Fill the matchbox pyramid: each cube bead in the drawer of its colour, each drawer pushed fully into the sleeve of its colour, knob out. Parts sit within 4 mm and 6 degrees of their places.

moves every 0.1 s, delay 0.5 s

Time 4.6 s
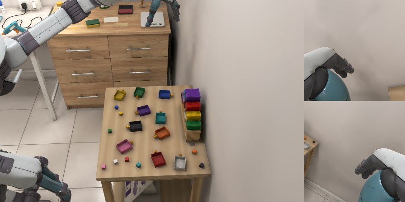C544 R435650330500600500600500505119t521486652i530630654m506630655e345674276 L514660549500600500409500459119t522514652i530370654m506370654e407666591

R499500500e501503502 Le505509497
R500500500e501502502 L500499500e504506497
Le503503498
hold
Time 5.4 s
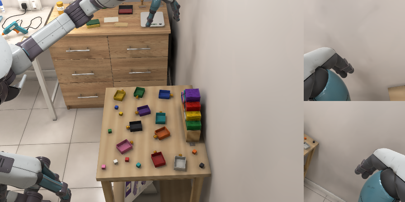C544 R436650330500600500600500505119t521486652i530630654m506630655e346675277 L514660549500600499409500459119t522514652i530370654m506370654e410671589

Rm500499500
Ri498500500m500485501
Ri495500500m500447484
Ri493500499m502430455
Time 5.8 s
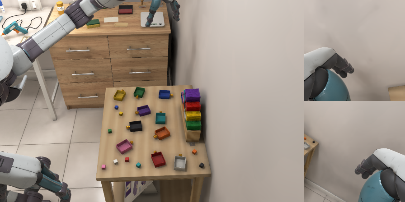C544 R435650330500600500600500505119t521486652i530630654m506630655e346675278 L514660549500600500409500459119t522514652i530370654m506370654e410672589

Ri494500499m503447446
Rm502478461
hold
Rm500498492
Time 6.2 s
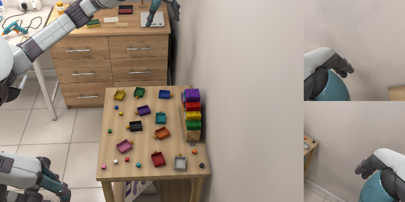C544 R435650330500600500600500505119t521486652i529630654m506626655e346675278 L514660549500600500409500459119t522514652i530370654m506370654e410672589

Rm500500494
hold
R500501501501500500500t500502500i500491502 L499500500t500499500i500501500m500502500
R503506504508502500500t500505501i500488502 L496499502500502500500t500495501i500505501m500505500
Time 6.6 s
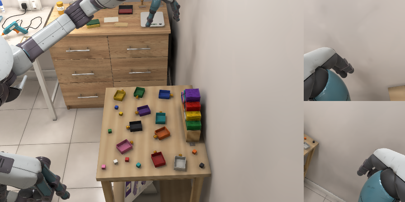C544 R435650330500600500600500505086t521486652i522629653m508556606e346675278 L514660549500600500409500459119t522514652i530370654m506370654e410672589

R507514508516505501500t500508501i500486501 L492498504500505500500t500492501i500508501m500508500
R512523513526508503500t500509501i500489500 L485497508500511500500t500490501i500509501m500510500
R515528518534510505500t500510500i500490500 L478495512500516500500t500490500i500510500m500511500
R517529522537510507500t500510500i500490500 L469494518500521500500t499490500i500510500m500511500
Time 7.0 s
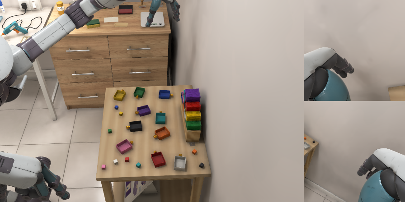C544 R435650330500600500600500505085t521486652i522629653m508554593e346675278 L514660549500600500409500459119t522514652i530370654m506370654e410672589

R517528524537510509500t500511500i500489500 L462493522500526500500t499490500i500510500m500511500
R517526525536509512500t500511500i500489500 L456493526499530501500t500489500i500510500m500511500
R517525526536508514500t500511500i500489500 L454494527499531501500t500489500i500511500m500511500e463510525
R518523528536507516500t500511500i500489500 L455496526499531501500t500489500i500510500m500511500
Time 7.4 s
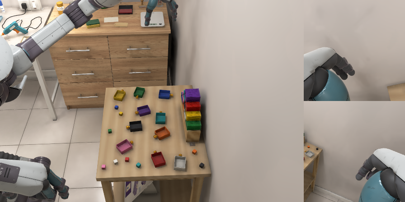C544 R437654333499599515600501500071t522493653i522615654m508554593e347684276 L511659550500600500407500464109t522507653i530378655m506376654e407673592

R518523529535507518500t500511500i501489500e498535505 L458497524499529501500t500490500i500510500m500511500
R518520530533506520500t500511500i501489500e499528505 L465499520499524501500t500491500i500510500m500511500
R517519531532505521500t500510500i501494500e499525505 L472500516499519501500t500491500i500511500m500511500
R517517533532504523500t500510500i500496500 L481500511500514501500t500491500i500511500m500511500
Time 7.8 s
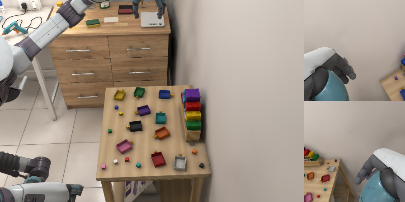C544 R445666346493572569597520489049t522508653i522600654m508554593e350705276 L495657559501600501400501503080t521492653i530392655m506392654e394678602

R517516534531503525500t500510500i500497500 L489500507500508501500t500491500i500506500m500505500
R516513535529502526500t500501500 L495500502500504501500t500490500i500506500m500505500
R514511535528502527500t501509498i502487497m500500498 Lt500498499i500504499m500502499
R513509535526501529500t500501500i500499500m500500501 Lt501490497i500511497m500507498
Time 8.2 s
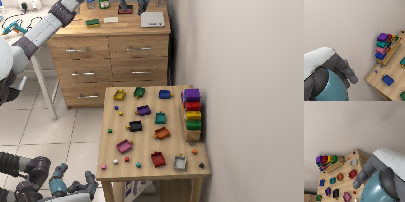C544 R451673360487527596587549498028t522521653i523586655m508554593e350719278 L477655569501600500409501542053t521480653i530406655m506407654e381681609

R512508535525501530500i500501500m500500501 Lt500499500i500502500m500502500
R512506534524501531500t500509498i501494498m500500499 Lt500498500i500501500m500499500
R510506534523500532500t499500500i499502501m501500500 Lt501489498i500506499m500502500
R509504533521499533500t500501500i500502501 Lt500501501i500498501m500500501
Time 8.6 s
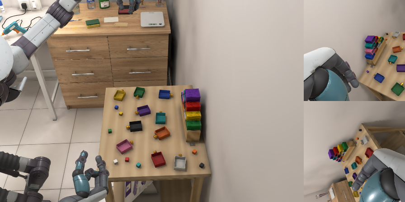C544 R458678375491478597564574523016t522532653i523582655m508554593e351725279 L472655572501600500416500555032t521469653i530416655m506416655e378683611

R508503532520499533500t500507499i500496499m500500498 Lt500498500i500501500m500501500
R507502532519499534500t500499501i500503501m499500501 Lt499506502i500494501m500498501
R506502531518498534500i499504501 Lm500499500
R506501531518497534500m500500502
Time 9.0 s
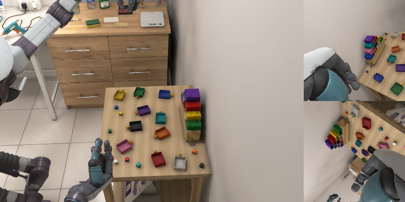C544 R463679387507447584533581548012t522534653i524578654m508554593e354725280 L472655572500600500416500555022t522464652i530422654m506420654e379683611

R505501530517496535500 Li500499500
R505502530517495535500
R504503529516495535500
R505504528515495535500
